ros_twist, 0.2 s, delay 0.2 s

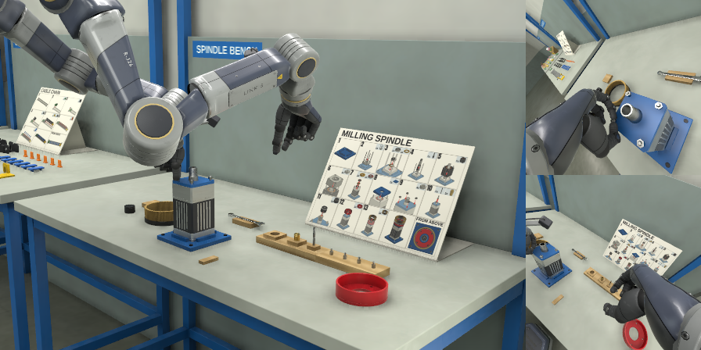R 465 -350 1153, -8 33 -94, 96 26 1, 12, tips 15 28 125, 15 66 125, 6 44 74, -10 40 66, -21 39 60. L 477 34 1008, 0 0 -100, -51 -86 0, 0, tips 16 -36 106, 23 -54 108, 7 -43 66, -10 -41 59, -21 -40 54. Base. Camera -478 -1222 1382, 70 68 -22, 70 -71 1

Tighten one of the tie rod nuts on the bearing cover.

right_twist: {linear: {x: 0.000, y: 0.000, z: 0.000}, angular: {x: 0.00, y: 0.00, z: 0.00}}
right_gripper: {position: 0.011}
right_thumb: {thumb_x: 0.000, thumb_y: 0.000, thumb_z: 0.000}
right_index: {index_x: 0.000, index_y: 0.000, index_z: 0.000}
right_middle: {middle_x: 0.000, middle_y: 0.000, middle_z: 0.000}
right_ring: {ring_x: 0.000, ring_y: 0.000, ring_z: 0.000}
right_little: {little_x: 0.000, little_y: 0.000, little_z: 0.000}
left_twist: {linear: {x: 0.006, y: -0.001, z: 0.000}, angular: {x: 0.02, y: -0.03, z: -1.85}}
left_gripper: {position: 0.000}
left_thumb: {thumb_x: 0.010, thumb_y: -0.003, thumb_z: -0.002}
left_index: {index_x: 0.000, index_y: 0.000, index_z: 0.000}
left_middle: {middle_x: 0.000, middle_y: -0.005, middle_z: -0.002}
left_ring: {ring_x: 0.000, ring_y: 0.000, ring_z: 0.000}
left_little: {little_x: 0.000, little_y: 0.000, little_z: 0.000}
cmd_vel: {linear: {x: 0.000, y: 0.000}, angular: {z: 0.00}}
